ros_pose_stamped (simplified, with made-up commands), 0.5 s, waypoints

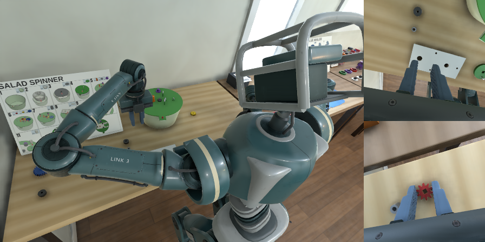R 343 -360 22, -2 -42 -91, -100 6 -1, 27. L 358 291 201, -1 1 -100, 0 -100 -1, 23. Base. Camera -164 407 695, 63 -38 -68, -44 -89 9
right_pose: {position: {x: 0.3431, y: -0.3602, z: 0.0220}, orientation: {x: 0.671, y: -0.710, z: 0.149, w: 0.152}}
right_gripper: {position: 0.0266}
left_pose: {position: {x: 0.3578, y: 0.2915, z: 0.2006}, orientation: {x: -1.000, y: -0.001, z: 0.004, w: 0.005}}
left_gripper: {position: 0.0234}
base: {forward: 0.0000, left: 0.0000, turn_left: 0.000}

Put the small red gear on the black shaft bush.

right_pose: {position: {x: 0.3665, y: -0.3008, z: 0.0721}, orientation: {x: 0.753, y: -0.624, z: 0.162, w: 0.132}}
right_gripper: {position: 0.0005}
left_pose: {position: {x: 0.3578, y: 0.2916, z: 0.2006}, orientation: {x: -1.000, y: 0.000, z: 0.004, w: 0.005}}
base: {forward: -0.0001, left: -0.0002, turn_left: 0.000}
